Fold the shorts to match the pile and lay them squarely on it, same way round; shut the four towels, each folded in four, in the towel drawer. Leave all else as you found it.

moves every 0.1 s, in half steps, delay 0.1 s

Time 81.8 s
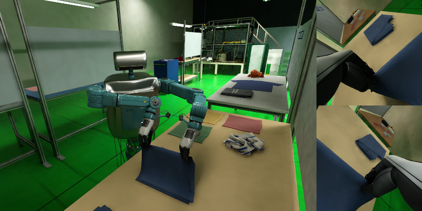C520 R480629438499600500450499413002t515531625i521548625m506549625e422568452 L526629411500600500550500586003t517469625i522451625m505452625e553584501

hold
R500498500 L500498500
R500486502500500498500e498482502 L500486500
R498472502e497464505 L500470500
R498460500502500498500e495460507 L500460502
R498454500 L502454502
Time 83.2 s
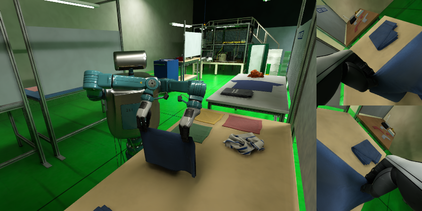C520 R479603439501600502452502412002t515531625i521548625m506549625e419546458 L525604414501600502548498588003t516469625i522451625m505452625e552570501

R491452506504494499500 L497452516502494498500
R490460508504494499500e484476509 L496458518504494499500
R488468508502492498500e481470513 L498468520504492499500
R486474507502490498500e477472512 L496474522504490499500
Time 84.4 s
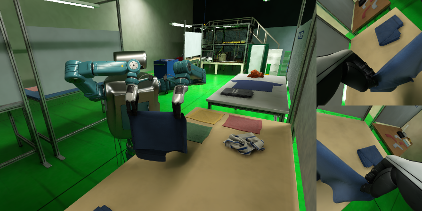C520 R466585445503599514481514403002t516531625i521548625m504548624e396537459 L518585435503599513519487597003t516469625i522451625m505452625e558556510

R464490517510474500500 L471492566512474500500
R468494518510476500500 L471494566512476500500
R469496520510478500500t504542480 L469496561512478500500
R471498523510480500500 L470498559512480500500
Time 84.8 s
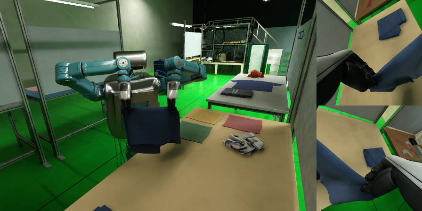C520 R459583449500598521500521402002t516531625i521548625m504548624e386539458 L511584448500598520501480598003t516469625i522451625m505452625e559551514

R475498525512482500500 L474500560512482500500
R478500528512484502500 L476500560512484500500e499478514
R481500533512484502500 L478500561512484502500e498480512
R483500535512486502500 L477500563512484502500e502486513
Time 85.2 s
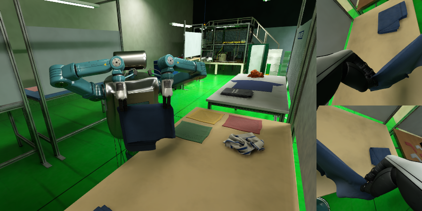C520 R453583454497596528513528405002t516532625i521548625m504548624e379541458 L505583461497596528488472595003t516469625i522451625m505452625e559548516

R485500536512486502500 L479500563514486503500
R487502536512488502500 L482500562514486503500
R489500536510488502500 L484502558512488502500
R489500536509490504500e493494505 L485502556510490502500
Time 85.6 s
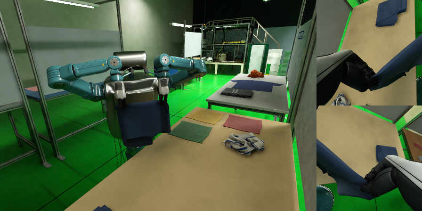C520 R450583462492593535522536409002t517531625i521548625m504548624e376542458 L501583474492593535478464591003t516469625i522451625m505452625e560545518

R491502535509490504500 L488500551510492502500
R492502531510492502500 L489500545510492502500m500514492
R493502527508494502500 L490502541509492504500
R493500525508494502500 L491502537507494504500
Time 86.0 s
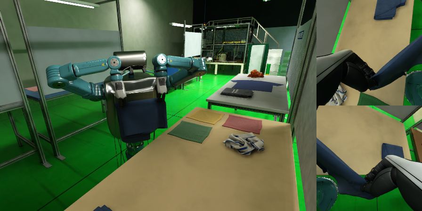C520 R448584470488591540527542414002t517531625i521548625m504548624e375542459 L498584485488591540473458587003t516469625i522451625m505452625e560544521

R495500524505494503500m501489494 L494502531506496501500
R496502520505496503500 L495500525506496501500t505457479
R498502512 L497500516
hold
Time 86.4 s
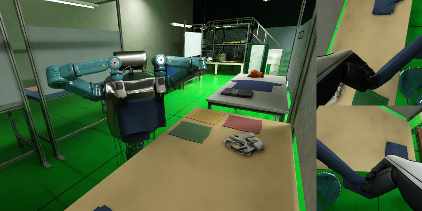C520 R446584475485589544530546416002t517531625i521548625m504547624e376542459 L496584492485589543470454584002t515469625i522451625m504452625e561543522

hold
hold
hold
hold
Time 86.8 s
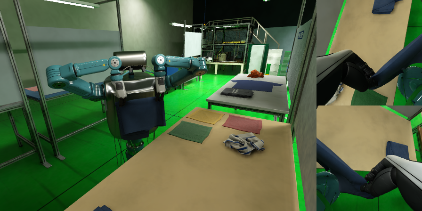C520 R446584475484588544530547417002t517531625i521548625m504547624e376542459 L496584493484588544470453583002t515469625i522451625m504452626e561543522

hold
hold
B501497501
B502492504
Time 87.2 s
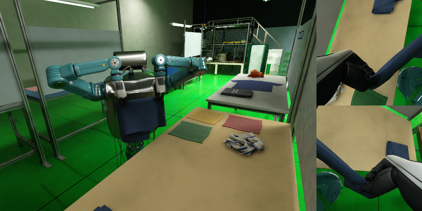C520 R446584475484588544530547417002t517531625i521548625m504547624e376542458 L496584493484588544470453583002t515469625i522451625m504452626e561543522

B504486508
B506480511
B508474513
B510469516
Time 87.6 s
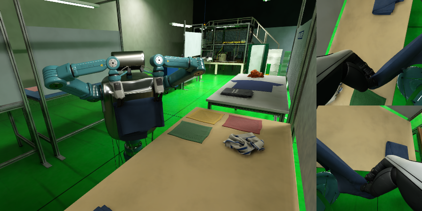C520 R444584472483588544531547417002t517531625i521548625m504547624e373542454 L492584491484588544468453583002t515469625i522451625m504452626e557543521

B512464519
B513459522
B515454525
B516450527
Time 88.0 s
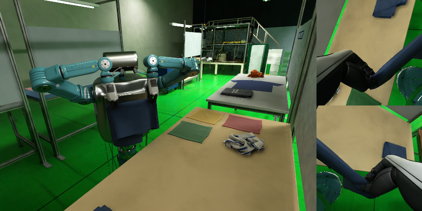C520 R436584462481588543536547419002t517531625i521548625m504547624e367542440 L484584483481588543464453581002t515469625i522451625m504452626e547543518

B518446529
B519442531
B520439533
B521437534
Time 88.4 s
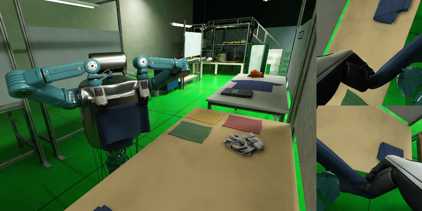C520 R425584446477588541543547423002t517531625i521548625m504547624e358542418 L471584472477588541457453577002t515469625i522451625m504452626e531543512

B522434535
B522433536
B523432536
B523431537
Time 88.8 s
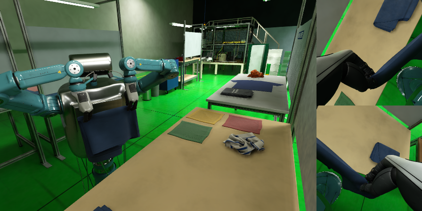C520 R414584426473588538551547428001t517531625i521548625m504547624e351542391 L457584456473588538449453572002t515469625i522451625m504452626e512543502

B523431537
B523431537
B523432536
Rt503542479 B522433536
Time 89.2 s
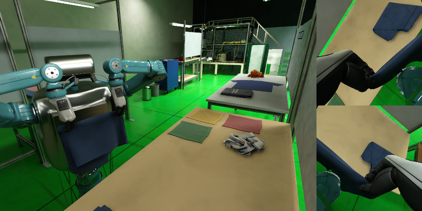C520 R405584403469588535559547434001t518531625i521548625m504547624e346542361 L444584438469588535441453566002t515469625i522451625m504452626e494543490

B522435535
R500498500 B521438533
B520441532
B518444530
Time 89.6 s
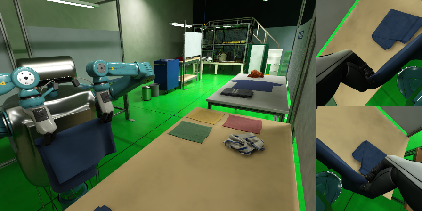C520 R399584381465588532565547441001t518531625i521548625m504547624e344542333 L434584419466588532434453559002t515469625i522451625m504452626e478543477

B517447528
B515452526
B514456523
B513461521
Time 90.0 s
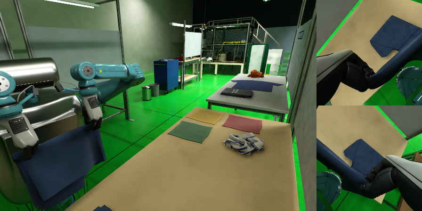C520 R395584362463588529570547446001t518531625i521548625m504547624e345542310 L427584404463588528429453553002t515469625i522451625m504452626e466543465

B511466518
B509472515
B507477512
B505483509
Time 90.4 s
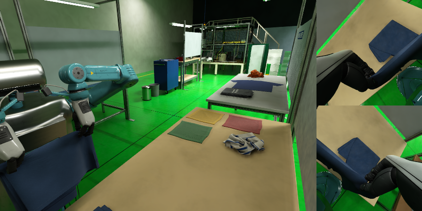C520 R394584350461588526573547451001t518531625i521548625m504547624e347542295 L424584393461588526427453549002t515469625i522451625m504452626e459543456

B503488506
B502494503
hold
hold
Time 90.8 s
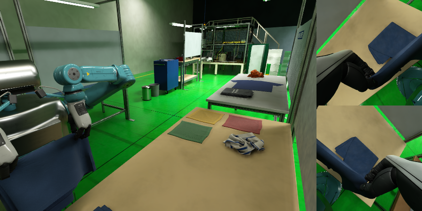C520 R394584345461588526574547452001t518532625i521548625m504547624e348542289 L422584389461588526426453548002t515469625i522451625m504452626e456543453

hold
hold
hold
hold
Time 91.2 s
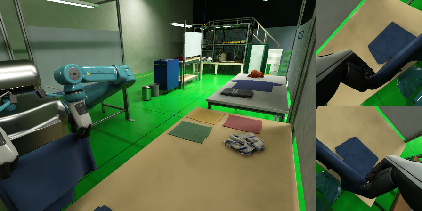C520 R394584346461588526574547452001t518532625i521548625m504547624e348542289 L422584389461588526426453548002t515469625i522451625m504452626e457543453

L500500500
hold
R500500500
hold
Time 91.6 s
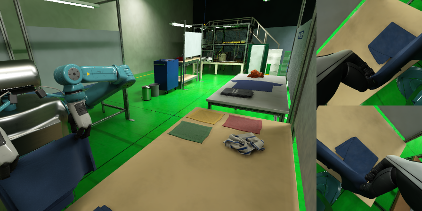C520 R394584345461588526574547452001t518532625i521548625m504547624e348542289 L422584389461588526426453548002t515469625i522451625m504452626e457543453

hold
hold
hold
hold
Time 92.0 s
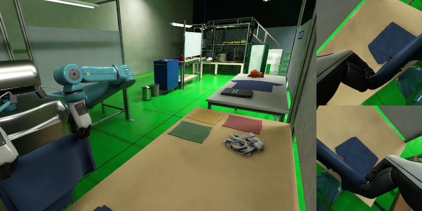C520 R394584345461588526574547452001t518532625i521548625m504547624e348542289 L422584389461588526426453548002t515469625i522451625m504452626e457543453

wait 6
R492504494 L493504495
R485510489 L485508489
R481514485 L480512486
R481516482500498500500 L478514484
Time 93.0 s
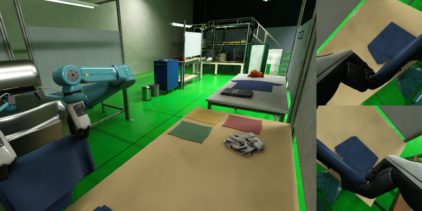C520 R393585345461588525574547452001t518532625i521548625m504547624e347543288 L421585388461588526426453548002t515469625i522451625m504452626e456543451

R480518480 L480518483498498501500
R480520480 L479520482
R482522479 L479524482500498500500
R483526480500498500500 L483526483
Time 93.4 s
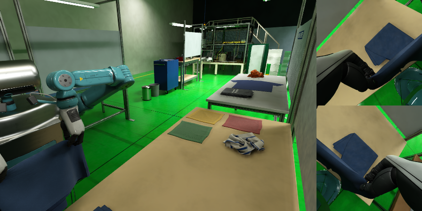C520 R389589341461588525575547453001t518532625i521548625m504547624e342546285 L416589384460588525425453548002t515469625i522451625m504452626e456543446

R487530485 L485530486
R489532488 L489532488
R496536493 L496536493
R500540494 L502540496501500502500
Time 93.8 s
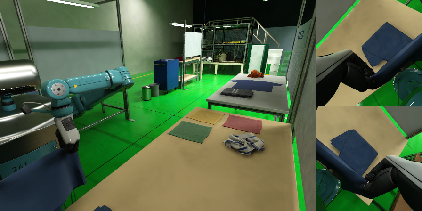C520 R386595337460588525575547453001t518532625i521548625m504547624e338551282 L413595381461588525425453547002t515469625i522451625m504452626e456544441

R506546495501500502500 L507546496
R510550494501500504500 L510550494501500504500
R513550491501500504500e510522494 L512550492
R516550491503500503500e510520496 L516550491503498503500
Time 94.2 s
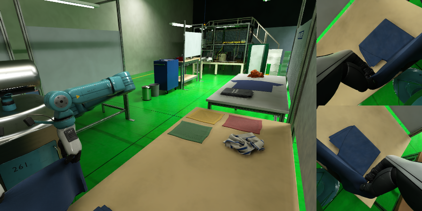C520 R387606336459587525574549454001t518532625i521548625m504547624e340557280 L414606380459587526426451547002t515469625i522451625m504452626e459551439

R516546488 L516546491
R516544488501500502500 L518544490501500502500
R521540487501500502500 L521540487500500503500e509524498
R522538486501500502500e509512498 L525538486501500504500e506520498
